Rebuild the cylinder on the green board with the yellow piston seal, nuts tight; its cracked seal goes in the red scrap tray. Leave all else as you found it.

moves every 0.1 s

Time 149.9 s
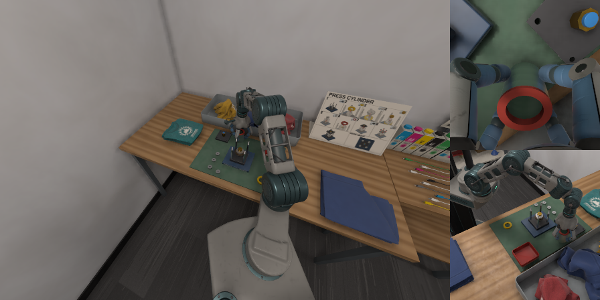C550 R522666426500600500539500592057t500461657i538500657m500538657r461500657e536572360

Rt500492500i508500500r493500500
Rt500495500
Rm500502500
R500494500
R500484500
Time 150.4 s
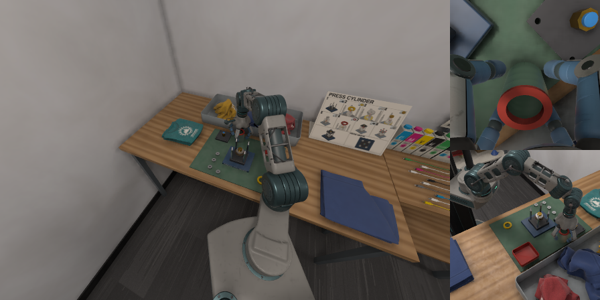C550 R522665426500600500539500592072t500454657i546500657m500546657r455500657e536572360

R500474499
R500467499
R500467500
R500473500
R500483500
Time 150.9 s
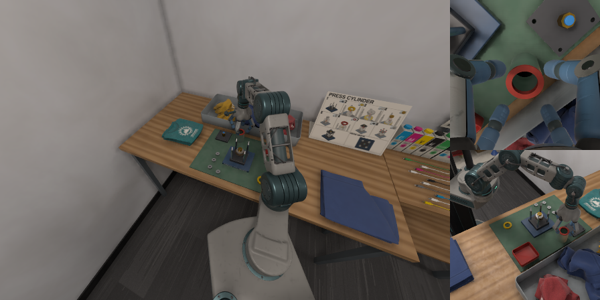C550 R522650426500600501539500592072t500454657i546500657m500546657r454500657e536567356

R500493500
hold
hold
hold
R500497498500515500500t500505500i495500500m500495500r506500500
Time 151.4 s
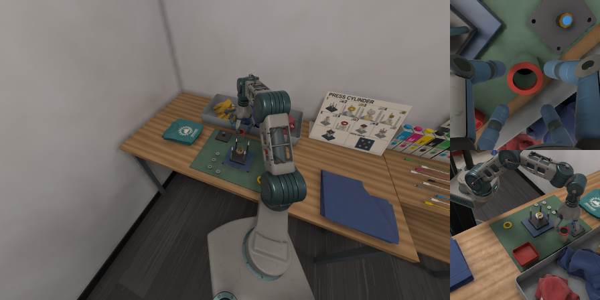C550 R522648426500600500541500591072t500454657i546500657m500545657r455500657e536567356

R500493495500530500500t500511500i489500500m500488500r512500500
R499487491500535500500t500511500i489500500
R499482487500536500500t500511500i489500500m500488500r512500500
R499474481500536500500t500511500i489500500m500488500r512500500
R498469476499536500500t500511500i489500500m500489500r512500500e504481476
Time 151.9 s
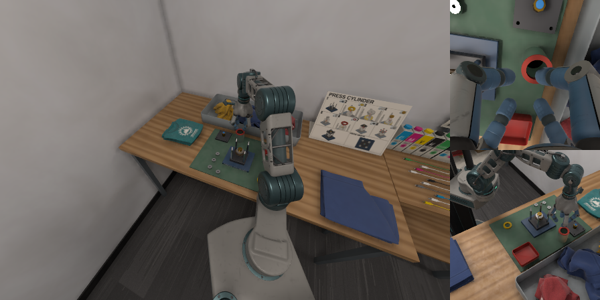C550 R522638418500600501588500547038t500472657i530500657m500529657r472500657e536560350

R498470470499536500500t500511500i489500500m500488500r512500500
R498475465499536500500t500511500i488500500m500488500r512500500
R496484460499536500500t500511500i488500500m500489500r511500500
R496492457499536500500t500505500i495500500m500495500r505500500
R497496457499536500500t500504500i495500500m500496500r504500500
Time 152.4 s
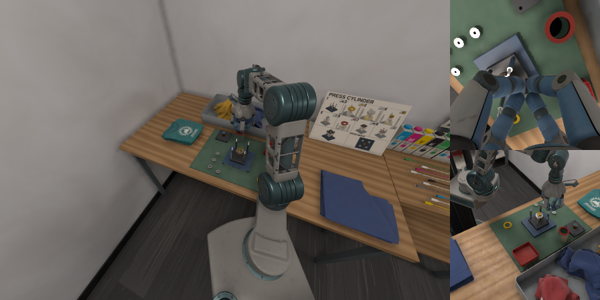C550 R521629398500600501598500482010t500486657i516500657m500515658r486500658e538549332

R497497459500536500500t500502499i497500498m500496498r504500498
R497498466499535500500t500506497i491500495m500491495r509500495
R498499475499533500500t500502500i497500499m500497499r503500499
R499500487499521500500t500505498i492500497m500492496r508500496
R499500495499508500500t500501500i498500500m500498499r503500499
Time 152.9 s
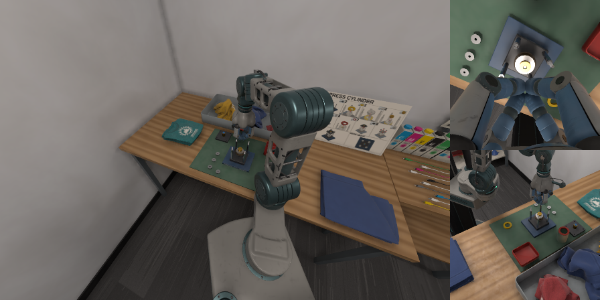C550 R519628385500600501577500436003t500489657i512500656m500511656r489500656e538544318

Rt500499500i500500501m500501501r499500501
R500500501t500499501
hold
R500505500
R501514500
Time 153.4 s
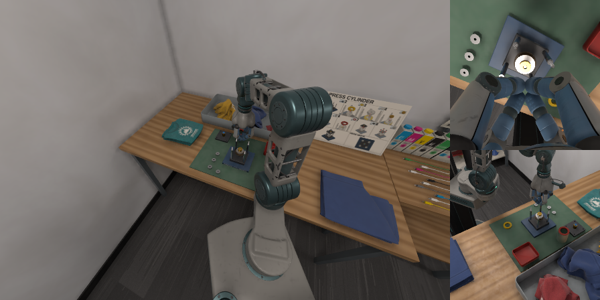C550 R519630385500600500577500436007t500487658i513500657m500513657r487500658e538544318

R501521501
R500524501
R500525500
R500525500e502502509
R500522500
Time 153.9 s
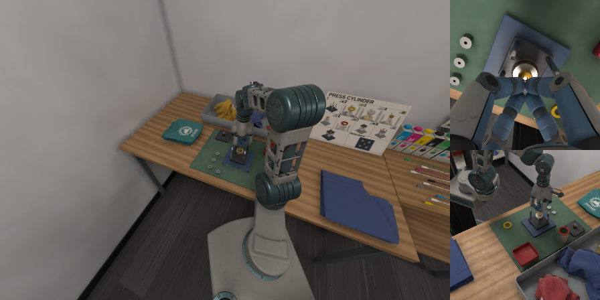C550 R520643385500600500577499436007t500487658i513500657m500513657r487500658e538545323

R501517500
R500513499
R500509500
R500507500
R500507500
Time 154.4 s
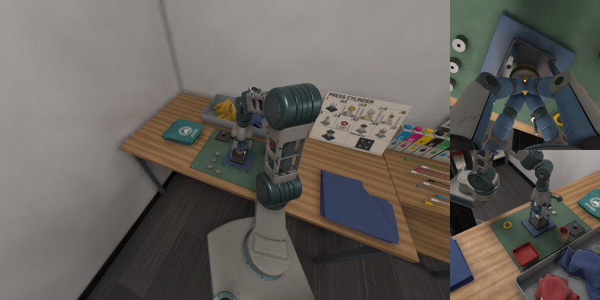C550 R520649385500600500577500436007t500487658i513500657m500513657r487500658e537546326

R500505500500489500500
R500503500500468500500
R501503500500453500500
R501503500500447500500
R501503500500447500500
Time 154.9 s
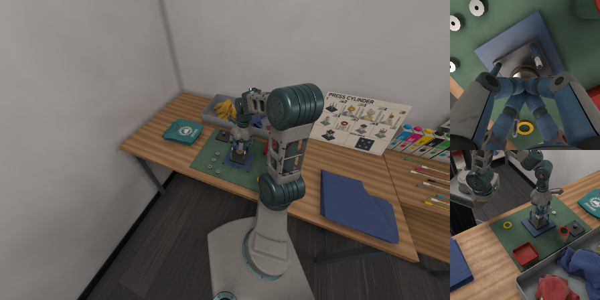C550 R519649385500600500600500499006t500488658i513500657m500513657r487500657e539547327

R501503500500447500500m500499500
R501503500500447500500
R501503500500447500500
R501503500500446500500
R501503501500446499500
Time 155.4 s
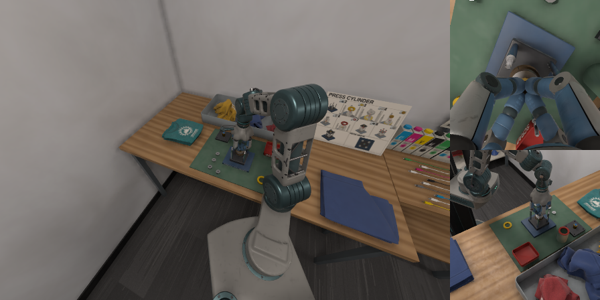C550 R520649385500600501557500582006t500488658i513500657m500513657r487500657e541547327

R501503501500447499500
R501504501499447500500e507504503
R501504501499447500500
R501504501500447500500
R500504501500447500500
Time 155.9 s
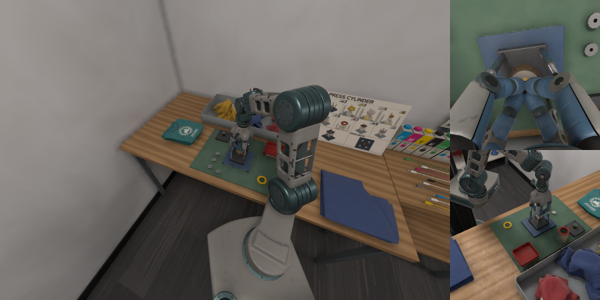C550 R520649385500600500465500594006t500488658i512500657m500512657r488500657e544548327

R500504501500447500500
R500504501500446500500t500500499
R500504501500446500500
R500504501500447500500
R500504500501447500500
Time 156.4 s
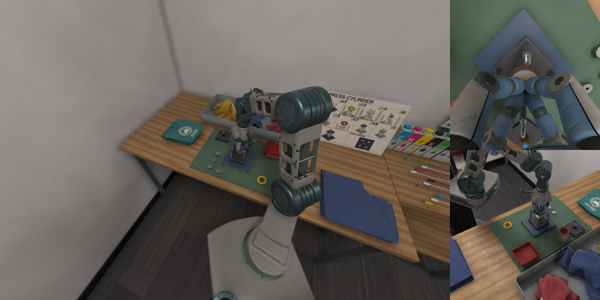C550 R519649385500600500403500523006t500487657i513500657m500512657r488500657e545549328

R500504500501447500500t500500501
R500504500500447499500t500499500m500499500r501500500
R500504501500446499500t500503498i493500497m500493497r507500497
R500504501500446500500t500507496i488500494m500488494r512500494
R501504500500447500500t500508496i486500493m500487493r513500493
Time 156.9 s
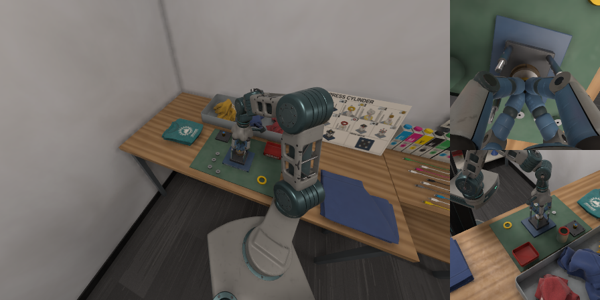C550 R519649385500600500426500432005t500487657i512500657m500512657r488500657e546550327

R501504500500447500500t500509495i484500491m500484491r515500491
R501504500500458499500
R501504501500479500500
R501504501500494500500t500510495r516500491
hold
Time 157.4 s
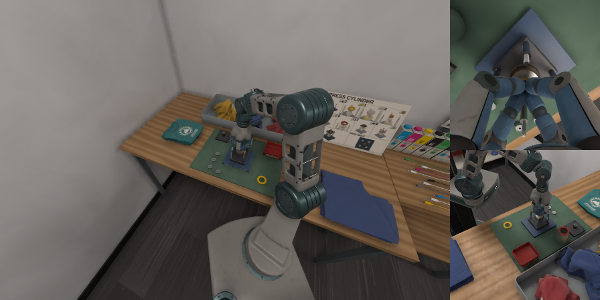C550 R519649385500600500466500406005t500487657i512500657m500512657r488500657e546550327

Ri483500490m500483490r517500490
R501503501
R501498501i483500491m500484491r516500491
R501493501500504500500
R501492501500522500500
R501493500501541500500t500509495i485500491m500485491r515500491e503499497
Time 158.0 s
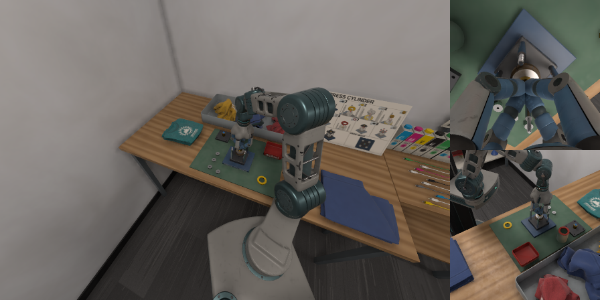C550 R520647385500600500446500416001t500490656i510500657m500510656r490500656e547550327

R500498499500551500500t500498502i502500501m500502501r498500501
R500500500500553500500
R499500501500553500500m500502501
R499500500500552500500
R500500500500552500500
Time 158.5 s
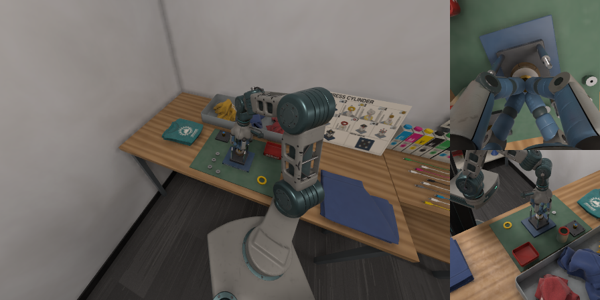C550 R520647385500600501401500487006t500487658i513500658m500513658r487500658e546549326

R500500500499553500500
R500501499499553500500
R500500500500552500500
R500500500500552500500
R500500500500553500500
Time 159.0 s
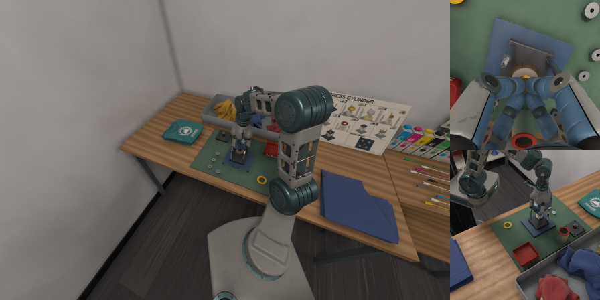C550 R520647385500600500441500581006t500487658i513500658m500513658r487500658e544548326

R500500500500553500500
R500500500500552500500e500500500
R500500500500552500500
R501500500500553501500
R500500500500553501500
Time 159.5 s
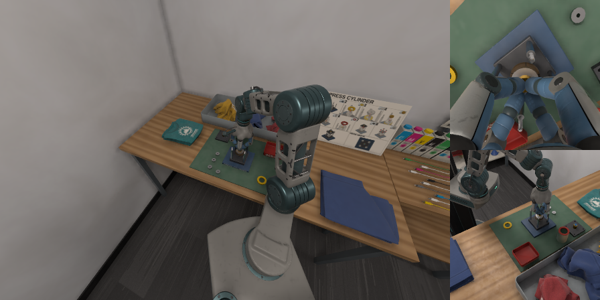C550 R520647385500600500534500594006t500487658i513500658m500513658r487500658e543548326

R500500500500552500500
R500500500500552500500
R500500500500553500500
R500500500500553500500
R500500500500552500500
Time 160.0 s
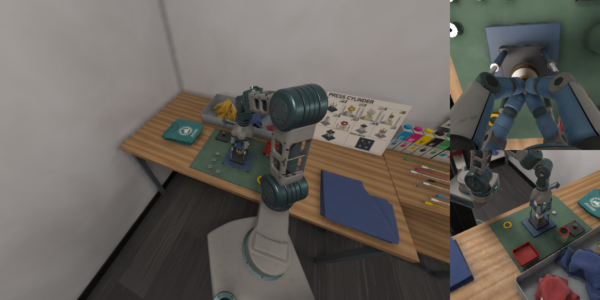C550 R520647385500600500597500525006t500487658i513500658m500513658r487500658e540547325

R500500500500552500500
R500500500500553500500e497500499
R500500500500553500500
R500501500500549500500
R499505500500531500500
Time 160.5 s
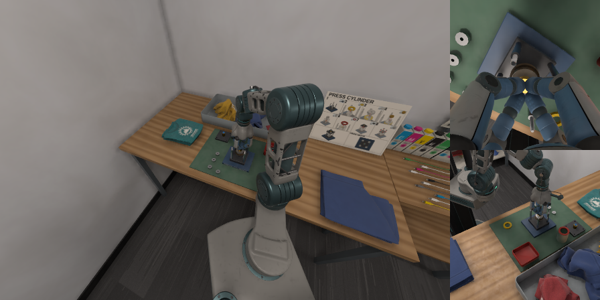C550 R520647385500600500579500439006t500487658i513500658m500513658r487500658e538546325

R500509500500508500500
R501507500500480500500
R500503500500458500500
R500503500500448499500
R500503500500446500500
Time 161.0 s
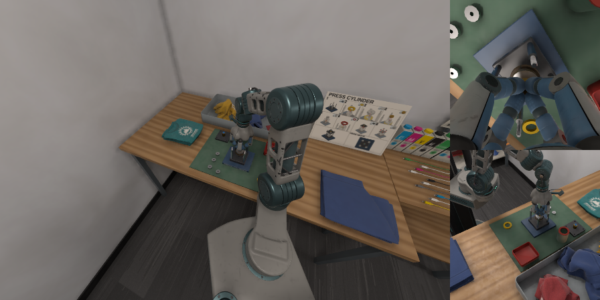C550 R519649385500600500599500489006t500488658i513500658m500513657r487500657e538547326

R501503500500446500500
R501503500500446500500
R501503500500447500500
R501503500500447500500
R501503501500446500500i499500499
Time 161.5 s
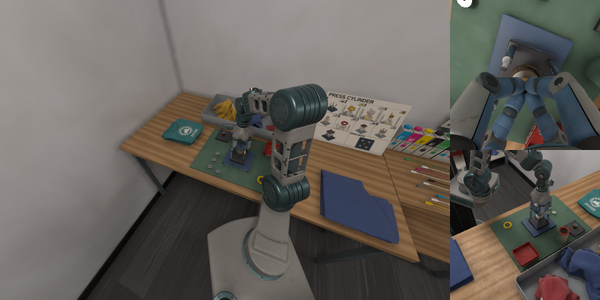C550 R519649385500600501565500576006t500488658i513500658m500513657r487500657e541547326

R501503501500446500500e507503504
R501504501500446500500
R501503501500446500500
R501503501500447499500
R501504501500447499500
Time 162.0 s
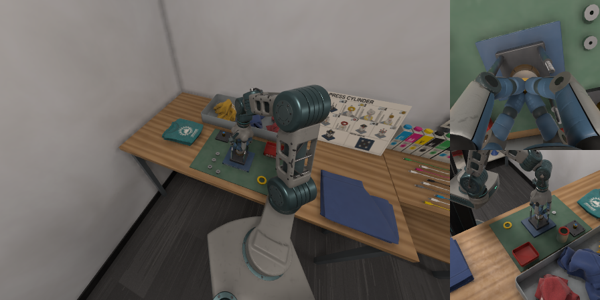C550 R520649385500600500474500597006t500488658i513500657m500512657r488500657e543548327

R501504501500446500500t500500499
R501503501500446500500
R500503501500446500500i499500500
R500503500500446500500
R500503500500446499500t500500501
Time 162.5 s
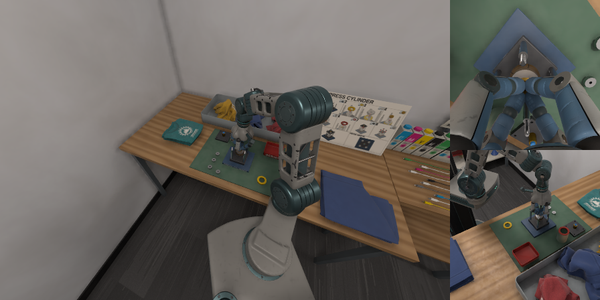C550 R520649385499600500405499533006t500487657i513500657m500512657r488500657e545549327

R500504500500447499500
R500504500500447500500
R500504500500446500500
R500504500500446500500
R500504500500446500500e504505501
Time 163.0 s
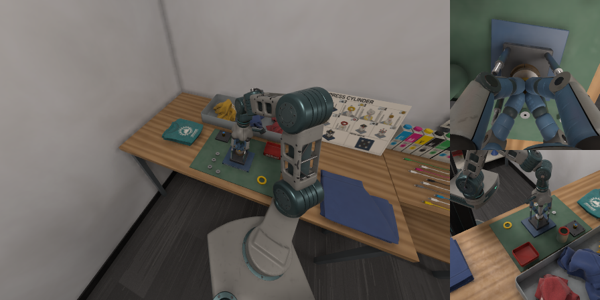C550 R520649386500600500420500441006t500487657i513500657m500512657r488500657e546550327

R500504500500446500500
R500504500500450500500
R500504500500468500500
R500504500500487500500
Rm500501501
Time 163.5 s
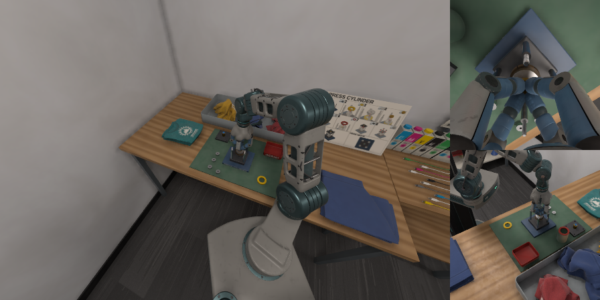C550 R519648386500600500465500406006t500488657i513500657m500512657r487500657e547551327

hold
hold
R500498500
R500493500500503500500
R500493500500521500500
R500497500500541500500m500499500
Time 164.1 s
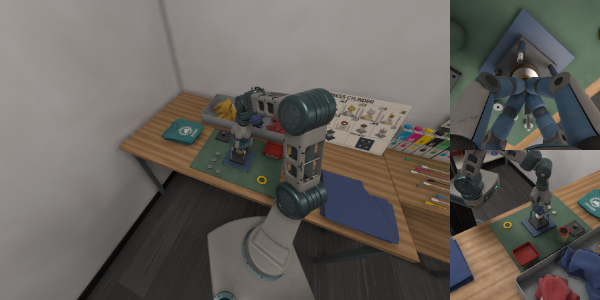C550 R520646385500600500446500416007t500487658i513500658m500513658r487500658e547550326

R500500500500551500500m500499499
R500500500500552500500
R501500500500552500500
R500500500500553500500
R500500500500553500500
